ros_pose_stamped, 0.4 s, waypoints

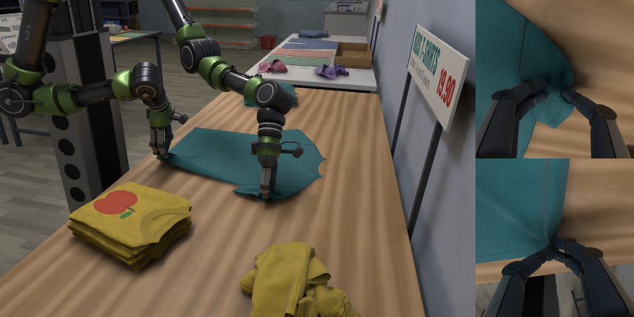R 241 -131 41, 0 -9 -100, -1 -100 9, 0, tips 0 -7 144, 12 4 146, -12 4 145. L 575 -214 18, 0 0 -100, 8 -100 0, 22, tips 0 20 146, 12 -21 146, -12 -19 147. Base. Camera 716 -988 504, -24 86 -45, 96 28 0
right_pose: {position: {x: 0.2411, y: -0.1311, z: 0.0415}, orientation: {x: 0.999, y: -0.004, z: 0.001, w: 0.043}}
right_gripper: {position: 0.0000}
right_thumb: {thumb_x: 0.0000, thumb_y: -0.0069, thumb_z: 0.1438}
right_index: {index_x: 0.0115, index_y: 0.0045, index_z: 0.1457}
right_middle: {middle_x: -0.0115, middle_y: 0.0038, middle_z: 0.1453}
left_pose: {position: {x: 0.5749, y: -0.2137, z: 0.0182}, orientation: {x: 0.999, y: 0.038, z: 0.000, w: 0.001}}
left_gripper: {position: 0.0224}
left_thumb: {thumb_x: 0.0000, thumb_y: 0.0195, thumb_z: 0.1455}
left_index: {index_x: 0.0115, index_y: -0.0208, index_z: 0.1465}
left_middle: {middle_x: -0.0115, middle_y: -0.0192, middle_z: 0.1465}
base: {forward: 0.0000, left: 0.0000, turn_left: 0.000}

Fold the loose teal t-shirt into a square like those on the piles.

right_pose: {position: {x: 0.2411, y: -0.1311, z: 0.0414}, orientation: {x: 0.999, y: -0.004, z: 0.001, w: 0.043}}
right_thumb: {thumb_x: 0.0000, thumb_y: 0.0225, thumb_z: 0.1240}
right_index: {index_x: 0.0115, index_y: -0.0201, index_z: 0.1316}
right_middle: {middle_x: -0.0115, middle_y: -0.0199, middle_z: 0.1314}
left_pose: {position: {x: 0.5731, y: -0.2035, z: 0.0141}, orientation: {x: 0.999, y: 0.039, z: -0.002, w: -0.001}}
left_gripper: {position: 0.0078}
left_thumb: {thumb_x: 0.0000, thumb_y: 0.0116, thumb_z: 0.1454}
left_index: {index_x: 0.0115, index_y: -0.0143, index_z: 0.1464}
left_middle: {middle_x: -0.0115, middle_y: -0.0112, middle_z: 0.1464}
base: {forward: 0.0000, left: 0.0001, turn_left: 0.000}
